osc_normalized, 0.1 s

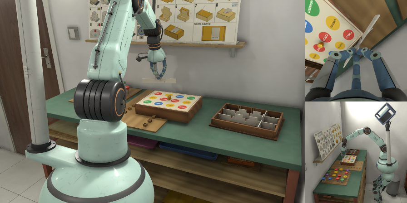R 592 120 153, 17 -1 -98, 97 20 17, 0, tips 0 -9 147, 6 5 146, -6 5 146. Base. Camera -569 -458 535, 82 44 -37, 45 -89 -5

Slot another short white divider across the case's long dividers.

[-0.107, -0.089, 0.008, -0.017, 0.023, 0.106, 1.00, 0.000, 0.000, 0.000, 0.000, 0.000, 0.000, 0.000, 0.000, 0.000, 0.000, 0.000, 0.000]
